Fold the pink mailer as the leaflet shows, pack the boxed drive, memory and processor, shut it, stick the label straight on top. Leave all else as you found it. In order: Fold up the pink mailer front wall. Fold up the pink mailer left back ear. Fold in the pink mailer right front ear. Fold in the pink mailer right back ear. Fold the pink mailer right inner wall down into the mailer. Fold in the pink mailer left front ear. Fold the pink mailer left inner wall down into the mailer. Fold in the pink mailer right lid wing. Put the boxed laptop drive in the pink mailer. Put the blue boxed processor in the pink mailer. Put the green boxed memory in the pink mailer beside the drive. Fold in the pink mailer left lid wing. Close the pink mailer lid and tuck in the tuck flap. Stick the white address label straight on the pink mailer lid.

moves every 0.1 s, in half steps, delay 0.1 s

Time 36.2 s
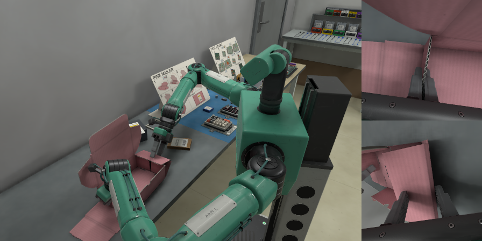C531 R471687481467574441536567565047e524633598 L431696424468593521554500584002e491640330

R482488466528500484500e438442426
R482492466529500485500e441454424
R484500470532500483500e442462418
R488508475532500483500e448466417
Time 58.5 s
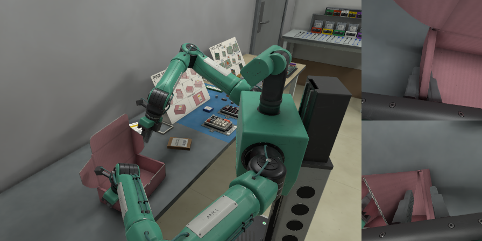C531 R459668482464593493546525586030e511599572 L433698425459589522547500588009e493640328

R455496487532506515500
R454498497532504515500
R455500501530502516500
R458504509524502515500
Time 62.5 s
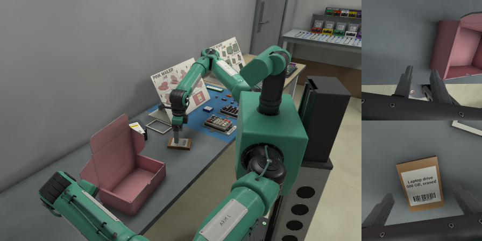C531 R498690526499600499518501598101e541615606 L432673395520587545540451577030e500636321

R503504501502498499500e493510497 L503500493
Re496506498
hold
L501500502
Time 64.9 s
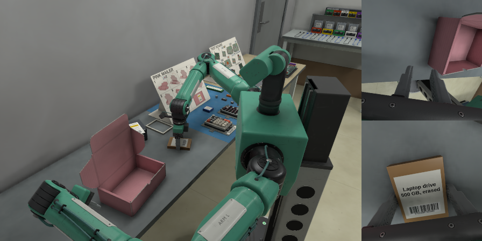C531 R499701526500600500516500599084e538621606 L431673393525584549538446575030e499636322

hold
R503500501500500500497
hold
R502496499
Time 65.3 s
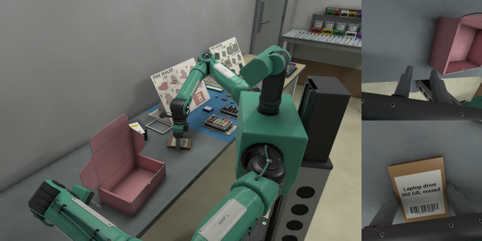C531 R499701526500600500516500599081e538621606 L432673393525584549538446575030e499636322

R502480499500504500500
R500460493500506500500e498476494
R498452468500506500500e475468478
R494452441501506502500e450464459
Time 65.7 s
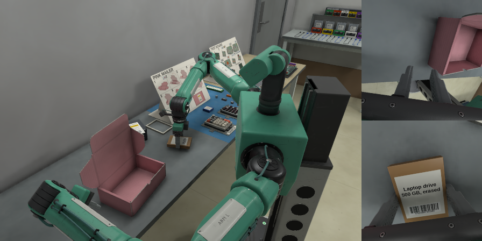C531 R499697525500600500519500598080e538618605 L431673393525584549538446575030e499636322

R490458420500506500500e433466444
R488462407500508500500e423466429
R489468406500508500500e426468422
R489468406500506500500e431470419
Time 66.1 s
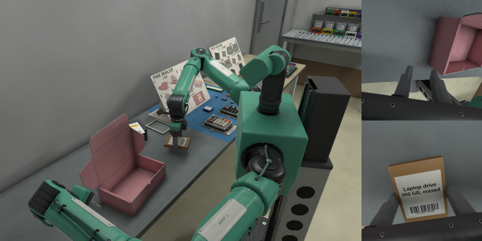C531 R496687508500600500524500597080e525610593 L431673393525584549538446575030e499636322

R488466404498506501500e437472417
R490468403498506501500e443474415
R490468403500506500500e448474409
R487470405500506500500e455480412
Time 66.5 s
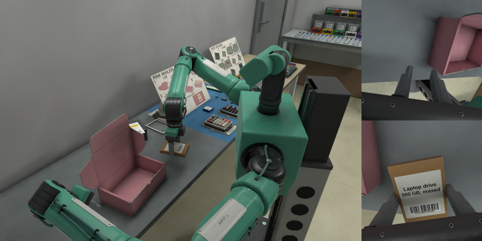C531 R493681487500600500529500596080e510603575 L431673393525584549538446575030e499636322

R476472408498506501500e459488414
R463476414498508501500e464494418
R447484425498508501500e469502422
R431492433498506501500e471512428
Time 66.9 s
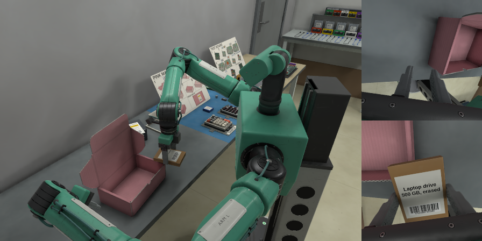C531 R487675466500600501534499594080e501599555 L431673393525584549538446575030e499636322

R420500446498506501500e472522437
R414504454498506501500e474524440
R409506458498506501500
R412506458501506502500
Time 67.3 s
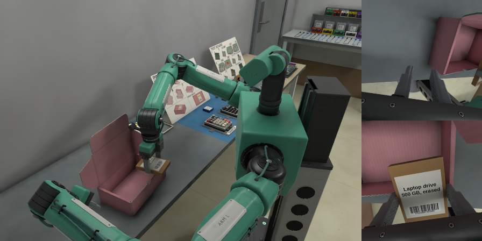C531 R470674453501600500539500592080e495603540 L431673393525584549538446575030e499636322

R422506463501508502500
R434504470499508503500
R448502480499506503500
R462500487498506501500
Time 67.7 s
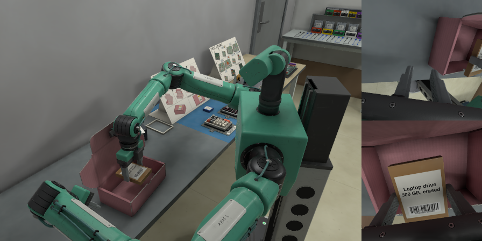C531 R452676444501600500544499590080e492608527 L431673393525584549538445575030e500636322

R479500495
hold
R501496502
hold
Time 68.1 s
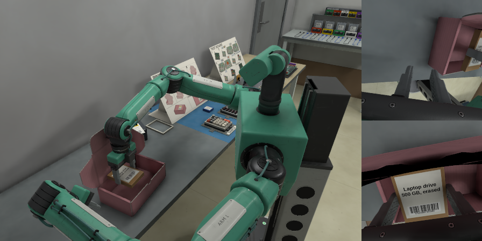C531 R447676442501600500546500589080e491610523 L431673393525584549538445575030e500636322

R503502501
R504524502
R504548502
R503568501
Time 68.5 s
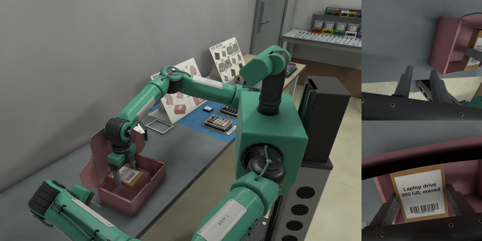C531 R447679442500600500546500589080e490611523 L431673393525584549538445575030e500636322

R503580501e491540490
R503570501
R503552501
R504534502
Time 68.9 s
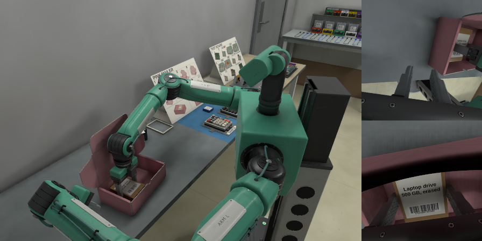C531 R447693441500600500546500589080e489619522 L431673393525584549538445575030e499636322

R502518503
R502506503
hold
hold
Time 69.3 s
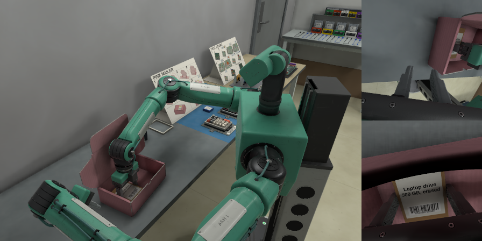C531 R447700441500600500546500589080e488622522 L432673393525584549538446575030e500636322

hold
R501498502500500500500
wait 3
R503498501500500500514
hold
hold
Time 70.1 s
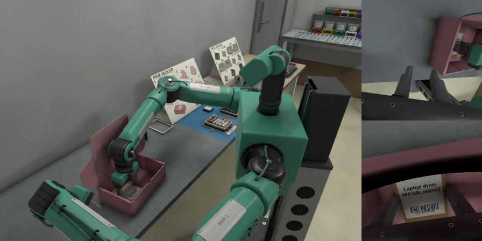C531 R447700441500600500546500589087e488622522 L431673393525584549538445575030e499636322

R502498503
R502496503
R502482503
R501464502501502502500
R503440501
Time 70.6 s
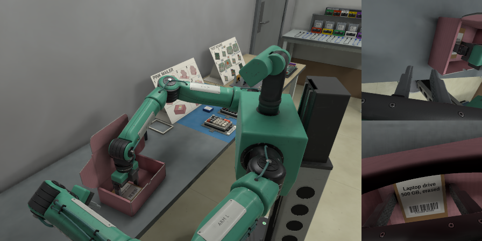C531 R447698442500600500546500589094e488621522 L431673393525584549538445575030e499636322

R506418501500500500500
R517410515
R536414529
R560436546500502500500
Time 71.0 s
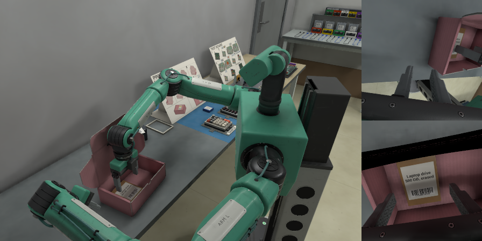C531 R449683443500600500547500588094e490613524 L431673393525584549538445575030e499636322

R578464558e522460572
R585484566500502500500e524468575
R587494569e525478577
R584500571501504497500e528484577
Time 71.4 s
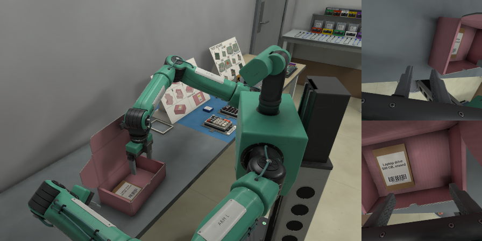C531 R464673454499600500548501588094e495603540 L431673393525584549538445575030e499636322

R580500576e532486580
R573502583
R564506592500502500500
R554508598
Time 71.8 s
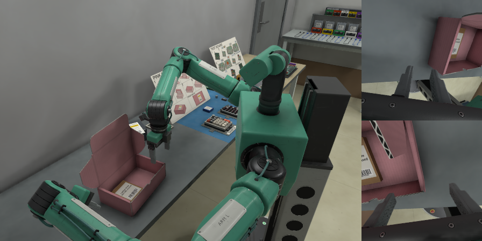C531 R481673470500600500549500587094e503599558 L431673393525584549538445575030e499636322

R547508601502502499500e554506591
R545508602502504499500e562508591
R544508601e568516589
R542510602e575522589
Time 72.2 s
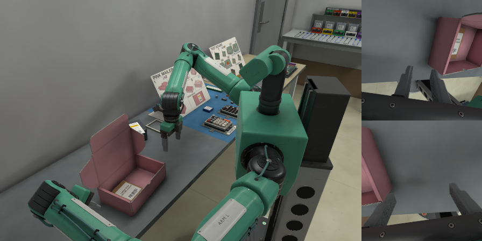C531 R492675492499600500551501586094e516600579 L431673393525584549538445575030e499636322

R541508600502502499500e580526586
R542508602e589532585
R542508602499502498500e600536580
R542508602500504500500e607540573
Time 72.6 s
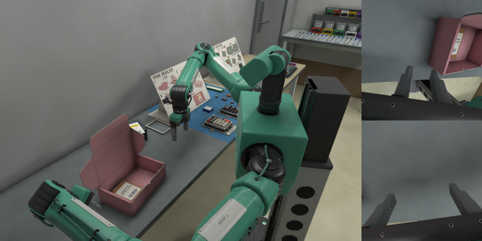C531 R501677514499600500552500585094e534606599 L431673393525584549538445575030e499636322

R542508602e613544564
R542508602502502499500
R541506600
R541506600502502499500
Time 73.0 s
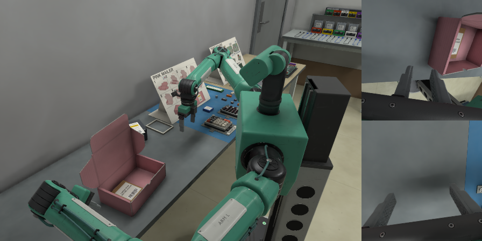C531 R510679537499600499554501584094e561616614 L432673393525584549538445575030e499636322

R542508602
R542508602502502499500
R541508600502504499500
R541508600
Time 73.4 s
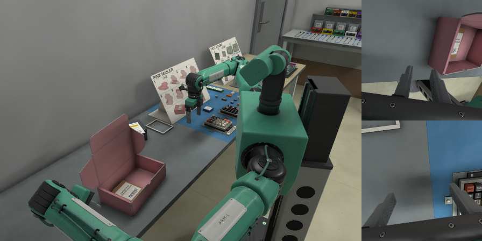C531 R519681559500600499555501583094e589632620 L432673393525584549538446575030e499636322

R541506603
R542506602502502499500e586562478
R542508602502504499500
R539508601
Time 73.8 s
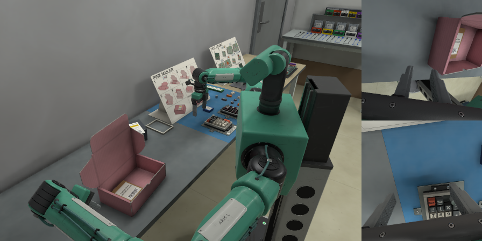C531 R529683580500600499557500582094e612646617 L432673393525584549538446575030e499636322

R541508603502502499500e561522476
R538506600e556498479
R539508597501502502500e553482479
R534508583501504502500e539482483
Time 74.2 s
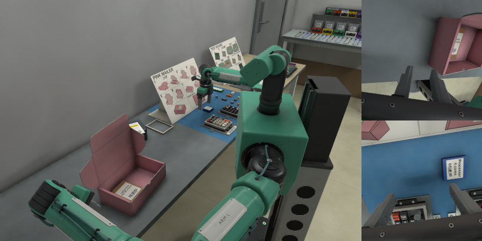C531 R537686603500600499558500582094e627653611 L432673393525584549538446575030e499636322

R527512569e524494489
R517518546502502499500
R507524522502502499500
R504518507
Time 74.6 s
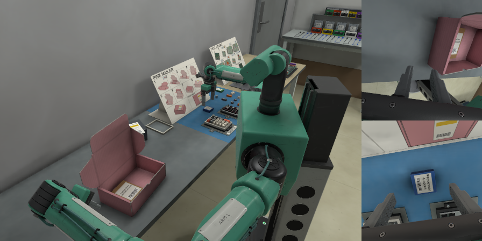C531 R543689618500600499559501580094e634651608 L432673393525584549538446575030e499636322

hold
hold
R500498500
R500500500500500500463
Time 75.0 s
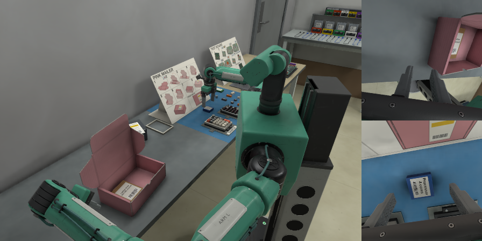C531 R544691619500600500560500580094e635651607 L432673393525584549538446575030e499636322

R504510495
R509522492500502500500
R510528493
R505530497e505506497
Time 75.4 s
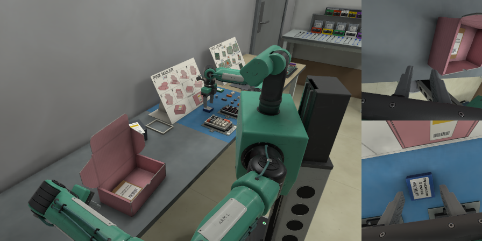C531 R545694618500600500560500580057e636651607 L431673393525584549538446575030e499636322

R502528499
R502522499
R502512499
hold
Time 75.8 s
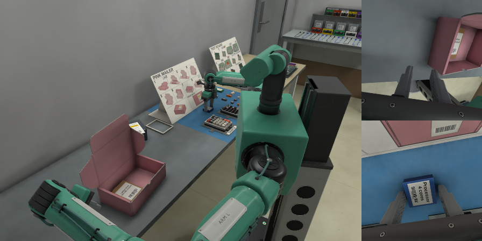C531 R545700617500600500561500580057e636651606 L431673393525584549538446575030e499636322

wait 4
R502496499
hold
hold
R502498499501500502497
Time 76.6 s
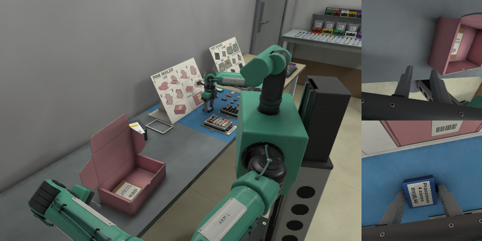C531 R545701617500600500561500580057e636651606 L432673393525584549538446575030e499636322

hold
R502498499500500500497
hold
R502500499500500500497
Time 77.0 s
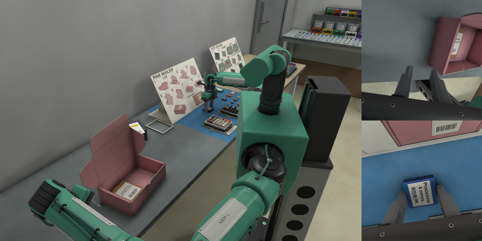C531 R545701617500600500561500580052e637651606 L432673393525584549538446575030e499636322

hold
R502500499500500500497
hold
R502498499
R502482499500508500500
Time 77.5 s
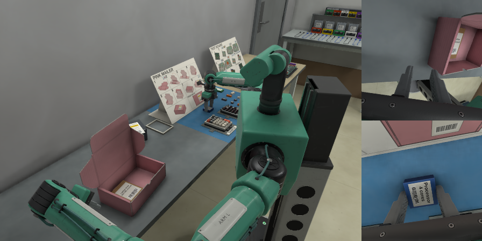C531 R545701617500600500561500580049e637651606 L432673393525584549538446575030e499636322

R502458499500516500500
R502432499500518500500
R501416497500518500500
R497406488500520500500e485466513
